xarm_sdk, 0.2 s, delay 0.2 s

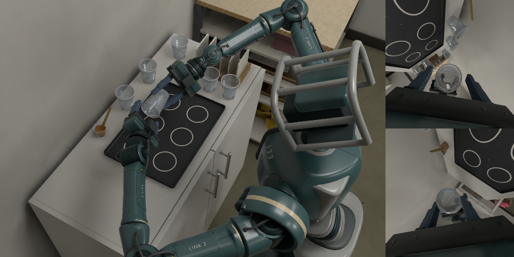R 507 -25 988, 37 86 -34, -64 -2 -77, 50. L 514 46 979, 39 -87 -32, 64 1 77, 80. Base. Camera 26 707 2002, 27 -54 -80, -88 -48 3
right.set_servo_cartesian([506.7, -25.2, 988.2, -113.7, 33.2, -36.9])
right.set_gripper_position(385)
left.set_servo_cartesian([514.3, 46.3, 979.0, 112.4, 34.1, 37.1])
left.set_gripper_position(615)
base.move(0.0, 0.0, 0.0)

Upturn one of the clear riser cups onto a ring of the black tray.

right.set_servo_cartesian([513.7, -51.3, 993.5, -126.0, 22.5, -41.1])
right.set_gripper_position(374)
left.set_servo_cartesian([514.4, 74.6, 985.3, 112.3, 34.0, 37.0])
base.move(-0.2, -0.1, 0.0)
